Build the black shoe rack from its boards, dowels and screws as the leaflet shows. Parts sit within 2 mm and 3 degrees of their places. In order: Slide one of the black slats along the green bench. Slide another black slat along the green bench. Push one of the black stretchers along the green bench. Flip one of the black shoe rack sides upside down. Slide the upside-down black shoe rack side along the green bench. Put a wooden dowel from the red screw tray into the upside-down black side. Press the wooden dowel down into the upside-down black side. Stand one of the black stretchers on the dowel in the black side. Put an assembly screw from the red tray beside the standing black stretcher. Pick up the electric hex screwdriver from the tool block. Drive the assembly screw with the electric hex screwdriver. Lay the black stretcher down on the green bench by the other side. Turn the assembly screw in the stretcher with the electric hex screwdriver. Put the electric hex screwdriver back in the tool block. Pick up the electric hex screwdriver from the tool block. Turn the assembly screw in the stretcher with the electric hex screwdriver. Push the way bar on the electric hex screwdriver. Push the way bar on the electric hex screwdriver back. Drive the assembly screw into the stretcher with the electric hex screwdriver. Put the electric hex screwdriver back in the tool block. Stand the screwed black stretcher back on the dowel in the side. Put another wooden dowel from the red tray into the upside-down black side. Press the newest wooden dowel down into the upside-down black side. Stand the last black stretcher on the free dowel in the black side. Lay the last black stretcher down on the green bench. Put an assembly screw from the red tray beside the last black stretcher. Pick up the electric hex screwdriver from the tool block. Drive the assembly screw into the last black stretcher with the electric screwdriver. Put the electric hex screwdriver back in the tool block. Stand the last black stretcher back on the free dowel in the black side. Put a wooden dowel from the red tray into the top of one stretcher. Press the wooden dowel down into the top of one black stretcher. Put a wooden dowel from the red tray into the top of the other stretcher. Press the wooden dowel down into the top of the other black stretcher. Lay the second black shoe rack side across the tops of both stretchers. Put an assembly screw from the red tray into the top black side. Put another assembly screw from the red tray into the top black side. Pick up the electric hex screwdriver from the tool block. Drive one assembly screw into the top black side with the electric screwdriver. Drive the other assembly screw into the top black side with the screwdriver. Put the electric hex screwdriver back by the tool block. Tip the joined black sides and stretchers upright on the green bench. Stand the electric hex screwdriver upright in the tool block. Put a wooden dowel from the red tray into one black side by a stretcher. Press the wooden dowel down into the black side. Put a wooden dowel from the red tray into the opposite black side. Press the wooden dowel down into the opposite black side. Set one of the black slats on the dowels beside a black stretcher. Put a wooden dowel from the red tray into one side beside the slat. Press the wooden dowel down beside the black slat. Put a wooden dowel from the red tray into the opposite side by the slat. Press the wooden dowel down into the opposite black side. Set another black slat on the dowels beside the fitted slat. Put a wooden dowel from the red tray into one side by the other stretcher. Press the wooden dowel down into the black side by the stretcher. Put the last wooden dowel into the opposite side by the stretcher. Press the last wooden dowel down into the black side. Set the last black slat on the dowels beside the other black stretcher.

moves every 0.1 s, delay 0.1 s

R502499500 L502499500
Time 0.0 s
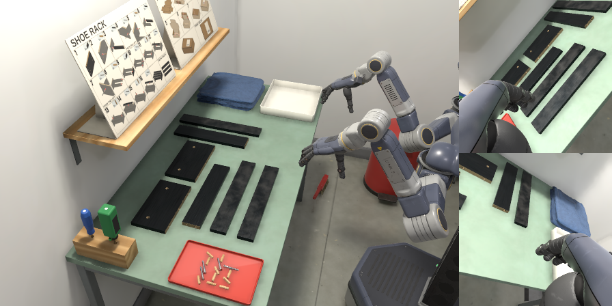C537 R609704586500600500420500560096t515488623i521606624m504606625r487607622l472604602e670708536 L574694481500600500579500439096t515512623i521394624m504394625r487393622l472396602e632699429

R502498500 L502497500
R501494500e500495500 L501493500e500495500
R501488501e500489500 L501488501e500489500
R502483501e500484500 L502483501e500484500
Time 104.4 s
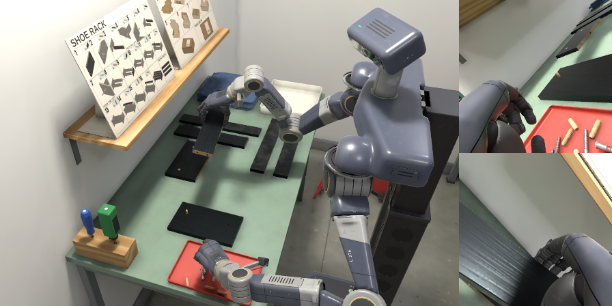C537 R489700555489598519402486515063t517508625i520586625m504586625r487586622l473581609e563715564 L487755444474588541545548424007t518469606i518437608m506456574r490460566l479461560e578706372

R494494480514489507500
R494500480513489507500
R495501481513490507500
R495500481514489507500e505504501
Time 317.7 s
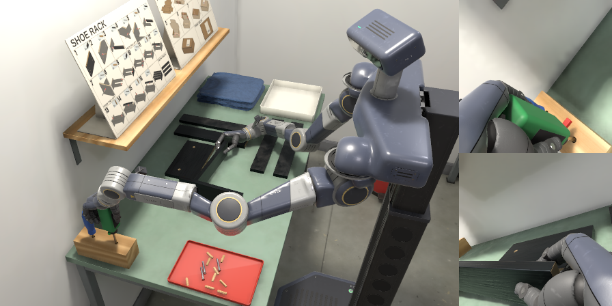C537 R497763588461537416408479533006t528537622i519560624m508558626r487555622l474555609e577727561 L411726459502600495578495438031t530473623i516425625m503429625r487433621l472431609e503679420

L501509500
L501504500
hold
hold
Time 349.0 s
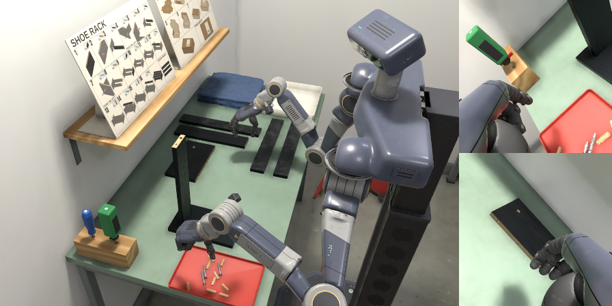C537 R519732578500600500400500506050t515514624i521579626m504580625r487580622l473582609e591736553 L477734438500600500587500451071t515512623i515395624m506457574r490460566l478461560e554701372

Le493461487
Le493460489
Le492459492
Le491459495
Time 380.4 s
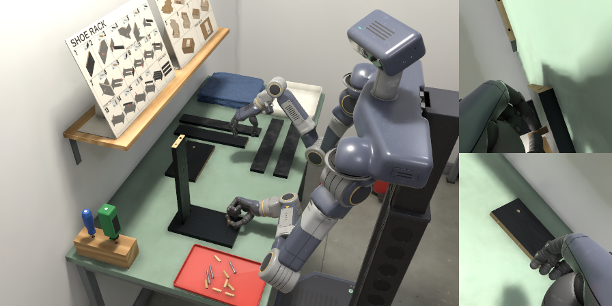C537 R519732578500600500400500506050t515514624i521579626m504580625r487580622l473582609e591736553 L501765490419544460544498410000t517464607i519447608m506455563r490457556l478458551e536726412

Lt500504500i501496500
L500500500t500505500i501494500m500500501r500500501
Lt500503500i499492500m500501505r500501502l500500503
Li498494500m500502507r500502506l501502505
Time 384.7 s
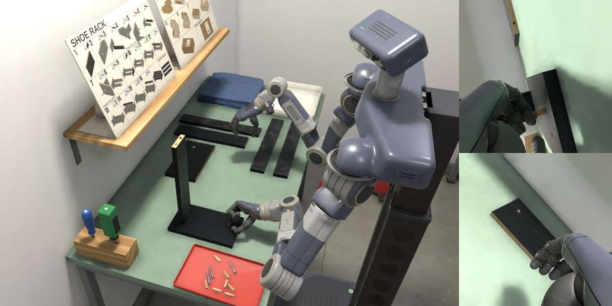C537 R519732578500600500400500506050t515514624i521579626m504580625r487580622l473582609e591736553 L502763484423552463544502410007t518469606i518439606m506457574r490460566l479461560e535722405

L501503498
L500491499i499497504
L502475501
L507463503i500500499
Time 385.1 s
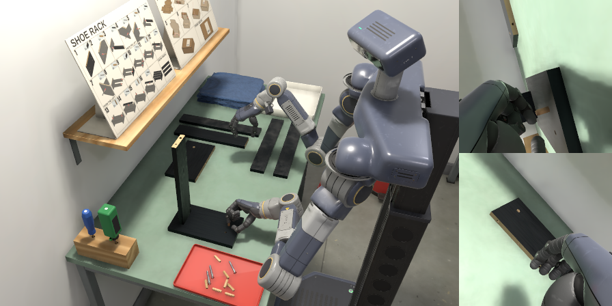C537 R518732578500600500400500506050t515514624i521579626m504580625r487580622l473582609e591736553 L502761484424552462544498410008t518469606i517436611m506457574r490460566l479461560e535721405

L512465504i501502497
L511473503500500499500
L503486497504502495500
L495497490508503491500
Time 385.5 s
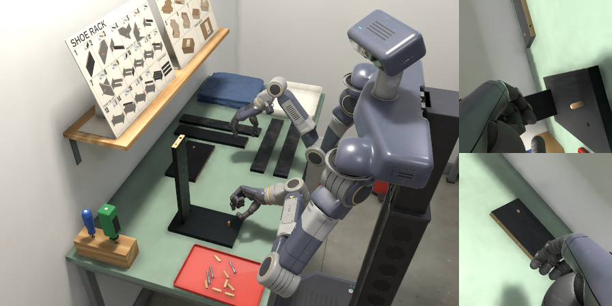C537 R519732578500600500400500506050t515514624i521579626m504580625r487580622l473582609e591736553 L506747486424554463543498410008t518469606i518437608m506457574r490460566l479461560e535722407

L491504484510503488500
L489507482511504486500
L489508482511504486500
L489509482511504486500
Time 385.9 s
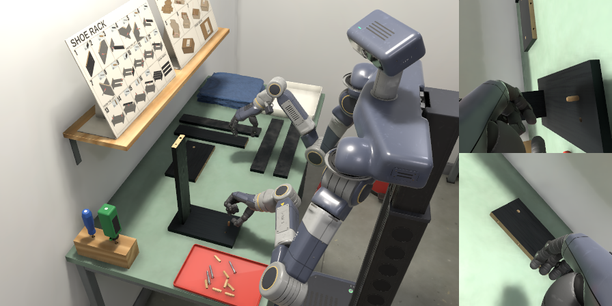C537 R519732578500600500400500506050t515514624i521579626m504580625r487580622l473582609e591736553 L502750479435572476538504408008t518469606i518437608m506456574r490460566l479461560e535713392

L489509483511504486500
L488509482511504486500
L488509482511504486500
L488509482511504486500
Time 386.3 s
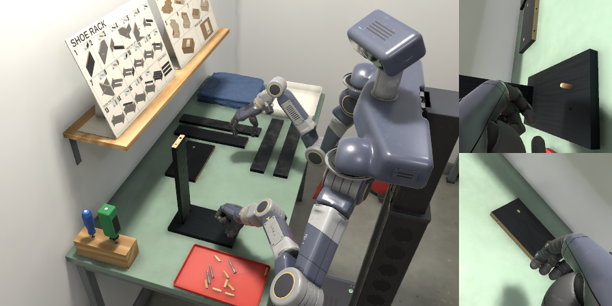C537 R519732578500600500400500506050t515514624i521579626m504580625r487580622l473582609e591736553 L497755472451587492534511407008t518469606i518437608m506457574r490460566l479461560e539698377

L488509483511505486500
L488509482511504486500
L490506478513502488500
L493501473515500490500
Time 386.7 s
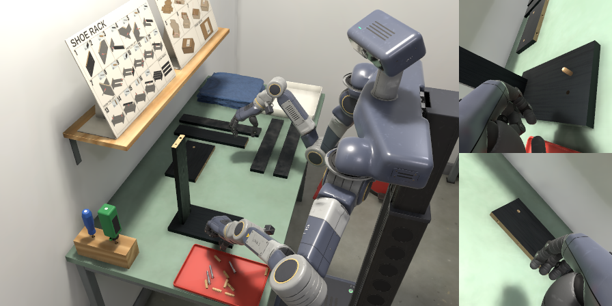C537 R519732578500600500400500506050t515514624i521579626m504580625r487580622l473582609e591736553 L492759465470595510532520408008t518469606i518437608m506456574r490460566l479461560e537679371

L498495466516497493500
L502490462516495496500
L505489464514494498500
L505490470512494499500
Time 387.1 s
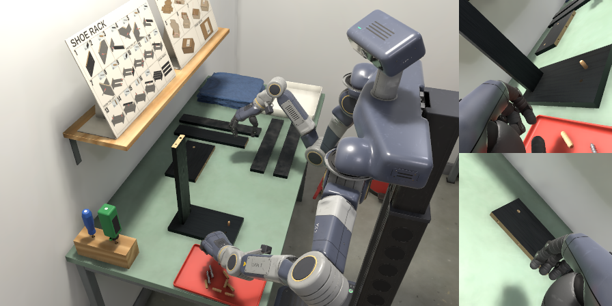C537 R519732578500600500400500506050t515514624i521579626m504580625r487580622l473582609e591736553 L491757450477592531540538416008t518469606i518437608m506457574r490460566l479461560e545670366

L504493479508495499500
L503496487505497499500
L502497495
L501499499
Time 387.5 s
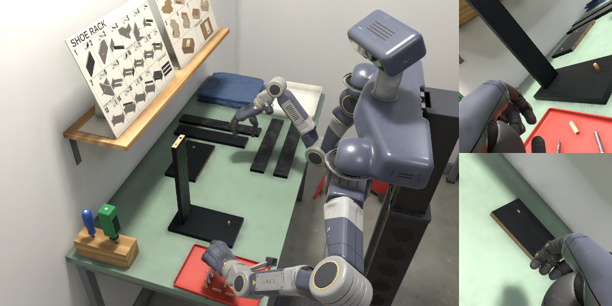C537 R519732578500600500400500506050t515514624i521579626m504580625r487580622l473582609e591736553 L493754442476589539546546424008t518469606i518437608m506457574r490460566l479461560e555668362

hold
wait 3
L501499501
L501499502
hold
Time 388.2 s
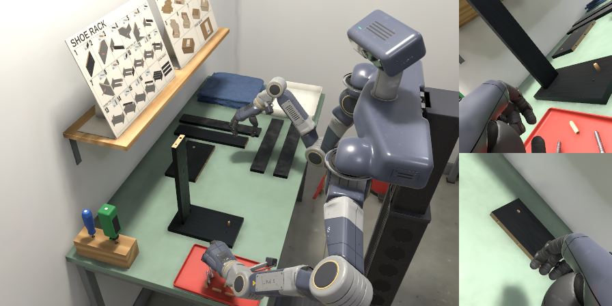C537 R519732578500600500400500506050t515514624i521579626m504580625r487580622l473582609e591736553 L493754442476589539545546424008t518469606i518437608m506457574r490460566l479461560e555668362

hold
hold
B500497505
B501489518
B502479535
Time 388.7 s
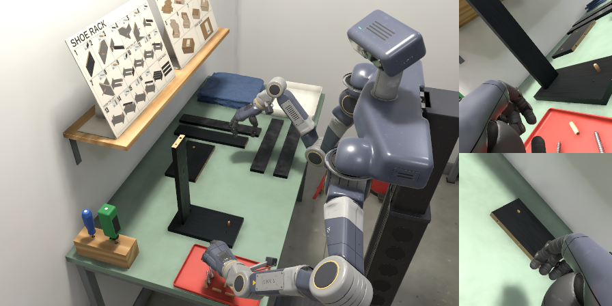C537 R518732577500600500400500506050t515514624i521579626m504580625r487580622l473582609e591736554 L493754442476589539546546424008t518469606i518437608m506457574r490460566l479461560e556668362

B503470550
B504464560
B505461565
B505462564
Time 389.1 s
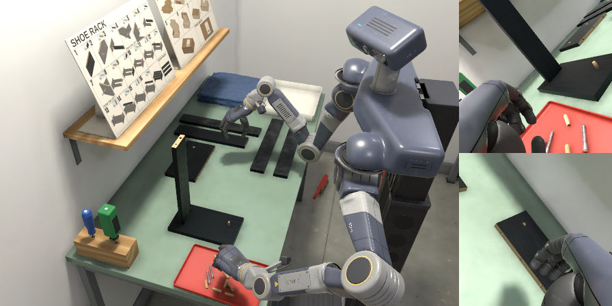C537 R508732575500600500400500492050t515514624i521579626m504580625r487580622l473582609e583736562 L502754438471589536556546431008t518469606i518437608m506457574r490460566l479461560e575668367

B504466557
B503473546
B502482531
B501492514
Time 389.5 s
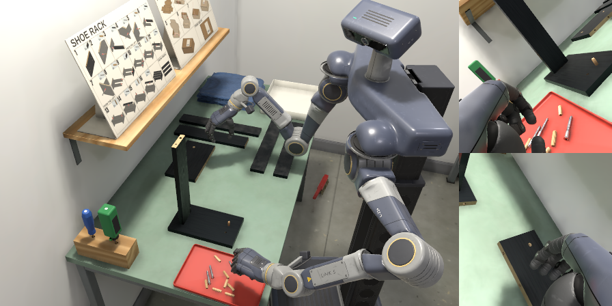C537 R495732571500600500403500474050t515514624i521579626m504580625r487580622l473582609e571736570 L513754434465589530567546442008t518469606i518437608m506457574r490460566l479461560e597668378

hold
hold
R501502506500496500500t500492500i500508500m500507500r500508500l500508500 B500500500
R500507516500492500500t500484500i500516500m500516500r500516500l500511498
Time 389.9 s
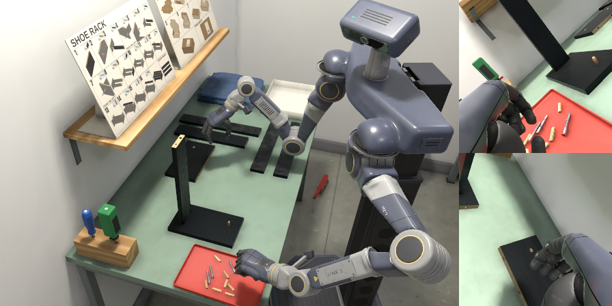C537 R493732570500600500404500472050t515514624i521579626m504580625r487580622l473582609e569736571 L514754433464589529569546444008t518469606i518437608m506457574r490460566l479461560e600668379

R499511526500489500500t500480500i500518500m500519500r500520500l500513496
R499513531500486500500t500486500i500513499r500513500l500510496
R500514533500484500500r500506500
R500515533500483500500i500502500m500502500l500502499
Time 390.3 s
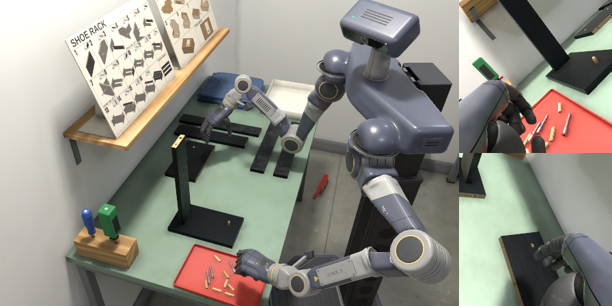C537 R492736579500600500410500457089t515495624i521598626m504598625r487599622l473596606e568735575 L514754434464589529569546444008t518469606i518437608m506457574r490460566l479461560e600668379

R499515533500483500500l500502499
R499514534500484501500l500501500
R499515534500484501500l500502499
R499515534500484500500
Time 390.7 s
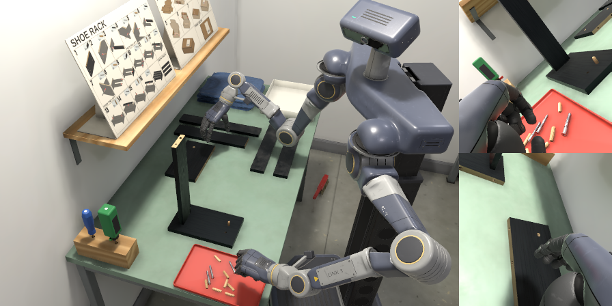C537 R491743594500600500424500435092t515493624i521600625m504600625r487601622l472600605e565732582 L514754434464589529569546444008t518469606i518437608m506457574r490460566l479461560e600668379

R499515534500483500500
R499514533501483500500
R499514533501484500500l500499501
R499514533500484500500
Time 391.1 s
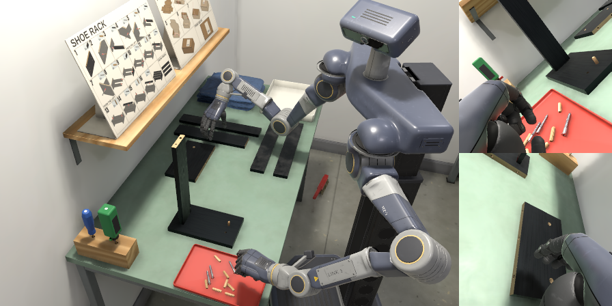C537 R491750609500600500443500418092t515493624i521600626m504600625r487601622l472601604e560725592 L514754434464589529569546444008t518469606i518437608m506457574r490460566l479461560e600668379

R500513530500485501500l500500501
R500511525501487501500
R500508518501491500500
R501505512501494500500
